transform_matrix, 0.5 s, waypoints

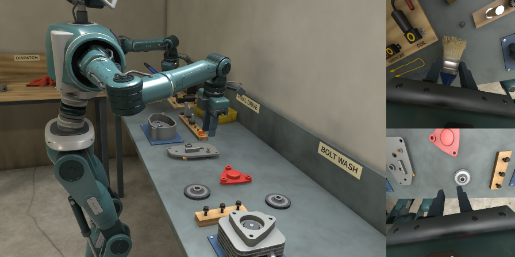R 363 -411 204, -2 10 -99, 13 -99 -10, 28. L 452 315 169, 7 20 -98, -64 -75 -19, 38. Base. Camera -41 -1336 606, 33 87 -37, 94 -34 5
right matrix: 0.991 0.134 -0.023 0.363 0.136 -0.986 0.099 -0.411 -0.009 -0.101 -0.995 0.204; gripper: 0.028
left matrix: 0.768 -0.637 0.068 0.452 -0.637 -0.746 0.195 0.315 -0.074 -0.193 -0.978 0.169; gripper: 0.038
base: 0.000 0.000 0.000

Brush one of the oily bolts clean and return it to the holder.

right matrix: 1.000 0.027 -0.002 0.381 0.027 -0.999 0.020 -0.507 -0.002 -0.020 -1.000 0.151
left matrix: 0.104 -0.979 0.178 0.584 -0.989 -0.082 0.127 0.263 -0.109 -0.189 -0.976 0.144; gripper: 0.028
